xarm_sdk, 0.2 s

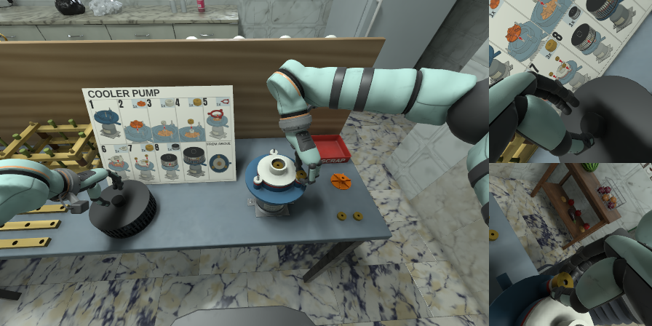R 432 -152 178, 0 0 -100, -94 -33 0, 15, tips 14 25 104, 20 53 105, 6 53 104. L 441 331 102, 0 0 -100, -99 17 0, 36, tips 13 -15 104, 20 -63 105, 5 -63 105. Base. Head -2 41. Camera 152 -2 551, 65 -3 -76, -4 -100 1
right.set_servo_cartesian([431.8, -151.5, 178.1, -179.7, 0.2, -70.5])
right.set_gripper_position(162)
right.move_thumb(14.4, 25.3, 103.9)
right.move_index(19.6, 53.2, 104.5)
right.move_middle(6.1, 53.2, 104.1)
left.set_servo_cartesian([440.7, 330.5, 102.2, 179.8, 0.1, -99.8])
left.set_gripper_position(379)
left.move_thumb(13.1, -14.9, 104.0)
left.move_index(20.4, -63.4, 105.2)
left.move_middle(5.0, -63.4, 105.1)
base.move(0.0, 0.0, 0.0)
head.move(-2.3, 41.1)

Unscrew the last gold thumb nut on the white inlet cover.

right.set_servo_cartesian([430.1, -150.6, 178.8, -180.1, -0.2, -43.0])
right.set_gripper_position(0)
right.move_thumb(14.4, 55.3, 89.9)
right.move_index(17.6, 40.2, 99.5)
right.move_middle(5.1, 40.2, 99.1)
left.set_servo_cartesian([440.1, 330.6, 102.5, 179.9, 0.1, -99.8])
left.move_thumb(12.9, -14.9, 104.0)
left.move_index(20.3, -64.0, 105.2)
left.move_middle(4.8, -63.1, 104.9)
base.move(0.0, -0.1, 0.0)
